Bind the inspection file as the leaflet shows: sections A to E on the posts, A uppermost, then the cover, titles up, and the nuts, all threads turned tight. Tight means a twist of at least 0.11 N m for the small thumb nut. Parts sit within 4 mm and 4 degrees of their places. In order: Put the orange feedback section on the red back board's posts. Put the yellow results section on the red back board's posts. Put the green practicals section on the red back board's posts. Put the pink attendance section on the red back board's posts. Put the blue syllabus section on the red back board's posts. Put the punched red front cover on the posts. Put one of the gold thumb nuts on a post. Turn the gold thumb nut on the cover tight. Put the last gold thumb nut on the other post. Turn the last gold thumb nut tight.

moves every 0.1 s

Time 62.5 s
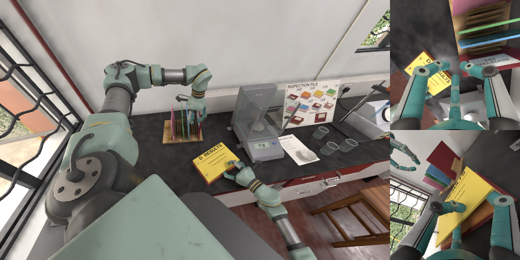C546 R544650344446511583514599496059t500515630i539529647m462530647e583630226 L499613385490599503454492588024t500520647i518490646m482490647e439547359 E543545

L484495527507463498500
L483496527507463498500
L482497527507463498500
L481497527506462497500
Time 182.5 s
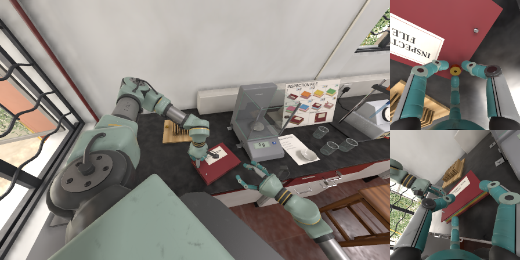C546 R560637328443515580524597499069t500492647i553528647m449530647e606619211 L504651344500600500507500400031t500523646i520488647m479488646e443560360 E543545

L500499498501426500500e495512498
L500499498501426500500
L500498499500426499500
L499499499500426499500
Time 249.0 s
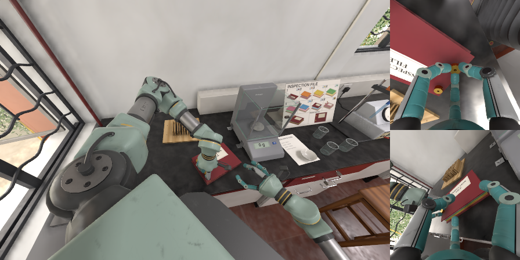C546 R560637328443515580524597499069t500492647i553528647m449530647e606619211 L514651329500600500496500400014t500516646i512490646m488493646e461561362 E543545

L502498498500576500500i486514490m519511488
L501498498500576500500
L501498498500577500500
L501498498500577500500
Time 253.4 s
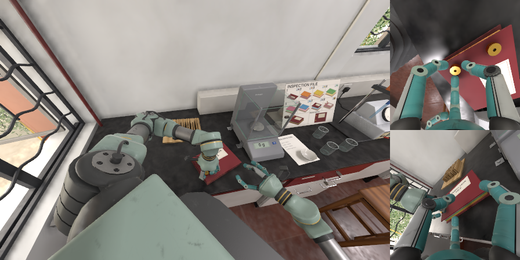C546 R560637328443515580524597499069t500492647i553528647m449530647e605619211 L514651328500600500443500582031t500523647i520488647m479488646e449593352 E543545

hold
L500498499
hold
hold
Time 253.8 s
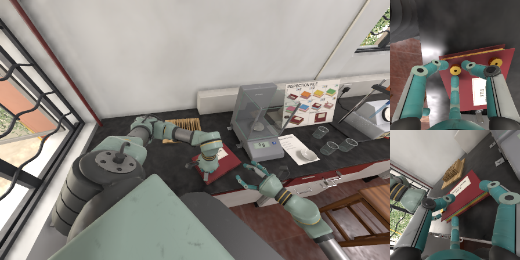C546 R560637328443515580524597499069t500492647i553528647m449530647e605619211 L514651328500600500423500564031t500523647i520488647m479488646e448596350 E543545

hold
hold
hold
L499500499
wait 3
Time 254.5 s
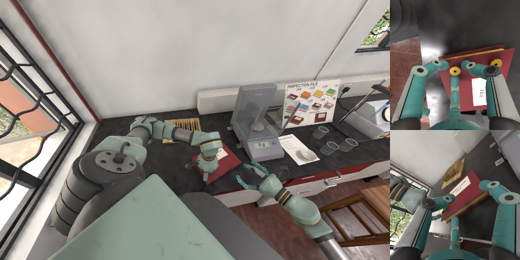C546 R560637328443515580524597499069t500492647i553528647m449530647e605619211 L514651328500600500424500565031t500523647i520488647m479488646e448596350 E543545

hold
L500498498500502500500t500495500i496503500m504502500
L500498498500505500500e505493504
L500498499500513500500t500495500i496503500e506487507
L500499499500523500500t500495500i495503500m504502500
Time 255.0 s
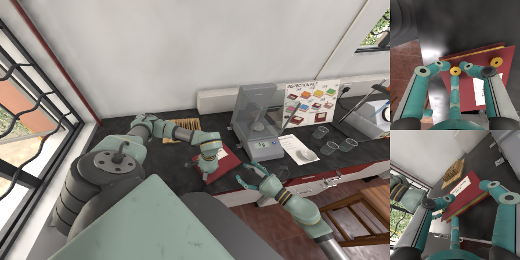C546 R560637328443515580524597499069t500492647i553528647m449530647e605619211 L514651328500600500429500571022t500518647i516491647m483490646e448594351 E543545

L500499499500541500500t500495500i495503500m504502500
L500499499500558500500t500495500i495503500m504502500
L500498499500570500500t500500499i495503500m499500500
L500499499500575500500t500493497i493504496m507504497
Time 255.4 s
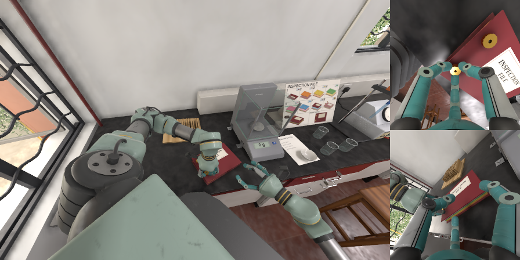C546 R560637328443515580524597499069t500492647i553528647m449530647e606619211 L514651328500600500485500599018t500517647i513493648m483491647e450588354 E543545

L501499499500576501500t500487493i486508491m514508492
L501499499500576501500t500482491i481510487m520511488
L501498498500576500500i482510488
L500498498500576500500t500484492
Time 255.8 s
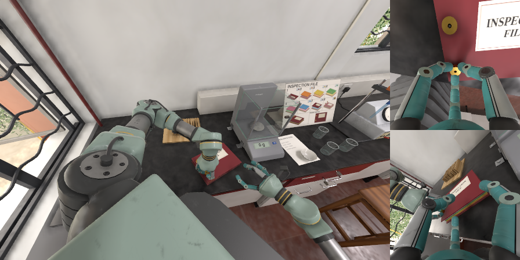C546 R560637328443515580524597499069t500492647i553528647m449530647e605619211 L514651328500600500565500576015t500515646i512494646m485491646e452581357 E543545

L500498497500576500500e510477508
L500498498500576500500
L500498497500576501500
L499498498500576501500
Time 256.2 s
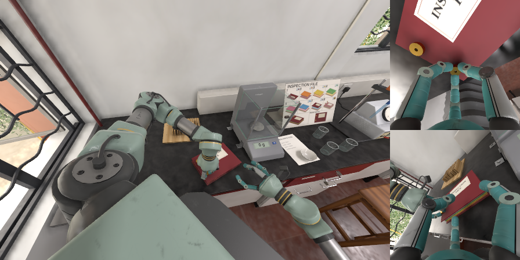C546 R560637328443515580524597499069t500492647i553528647m449530647e605619211 L515651328500600500600500499015t500515646i512494646m485491646e455574359 E543545

L499498498500576501500
L498498498500576501500
L499498498500575500500
L499498498500574501500
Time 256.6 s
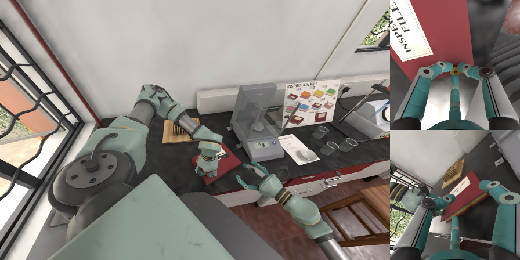C546 R559637328443515580524597499069t500492647i553528647m449530647e605619211 L514651328500600500565500424015t500515646i512494646m485491646e458567361 E543545

L499498499500574501500
L499498499500575501500
L499498499500576501500
L499498499500576500500i481508488m518512489
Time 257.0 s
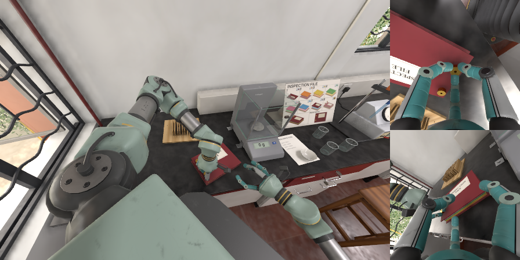C546 R560637328443515580524597499069t500492647i553528647m449530647e605619211 L514651328500600500486500401015t500515646i512494646m485491646e463560362 E543545

L499498500500576500500
L500498500500576500500
L500497500500576501500
L500497500500574501500
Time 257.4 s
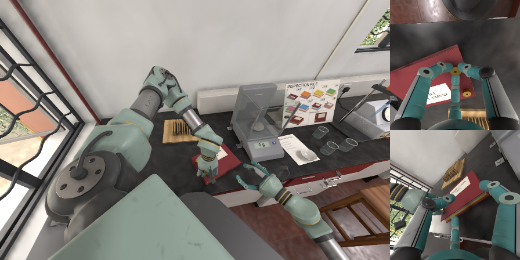C546 R560637328443515580524597499069t500492647i553528647m449530647e606619211 L514651328500600500415500447015t500515646i511493646m484492646e468553363 E543545

L500497500500555501500
L501498500500531500500i483509489m519510489
hold
hold
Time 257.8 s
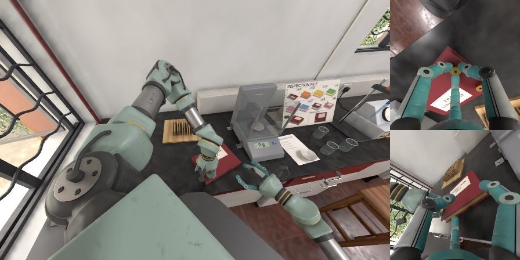C546 R560637328443515580524597499069t500492647i553528647m449530647e605619211 L514651328500600500402500481015t500515646i512494646m485492646e472548362 E543545

hold
hold
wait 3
L500497499501498500500t500488494i486507492m516509491
L500498499501494500500t500495498i494503497m506504497e496505501
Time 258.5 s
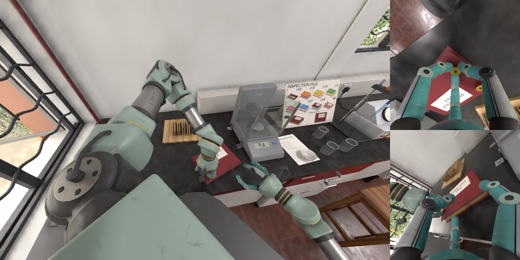C546 R560637328443515580524597499069t500492647i553528647m449530647e605619211 L514651328500600500402500481015t500515646i512493646m485492646e472548362 E543545

L500498499500487500500t500501500i501500500m499500500e486516502
L500498499500477500500t500502500i501499500m498499500e479523502
L499498499500458499500t500503500i502498500m497499500
L498498499500441499500t500504500i503498500m497498500
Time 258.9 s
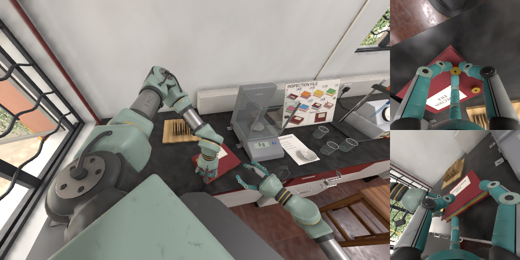C546 R560637328443515580525597499069t500492647i553528647m449530647e605619211 L515651328500600500409500459020t500518647i514493647m483490647e467554363 E543545

L498499499500429499500t500506500i507495500m495497500
L499499499500425500500i506496500
L499499499500424500500i504497500m499499500
L500499499501425500500e489520498
